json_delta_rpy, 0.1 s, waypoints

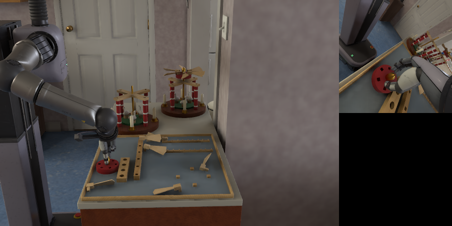R 328 -361 48, 0 0 -100, -9 100 0, 33, tips 13 17 104, 20 62 105, 5 62 105, -8 34 56. Base. Camera 503 -1403 598, 3 94 -35, 100 -4 -1

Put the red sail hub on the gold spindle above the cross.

{"arm": {"position": {"x": 0.0, "y": -0.4, "z": -4.2}, "rotation": {"roll": 0.0, "pitch": -0.1, "yaw": 0.2}, "grip": 0.33, "thumb": {"thumb_x": 0.0, "thumb_y": 3.5, "thumb_z": 0.0}, "index": {"index_x": 0.0, "index_y": -4.0, "index_z": 0.0}, "middle": {"middle_x": 0.0, "middle_y": -4.0, "middle_z": 0.0}, "ring": {"ring_x": 0.0, "ring_y": 0.3, "ring_z": -0.7}}, "base": {"forward": 0.0, "left": 0.2, "turn_left": 0.0}}
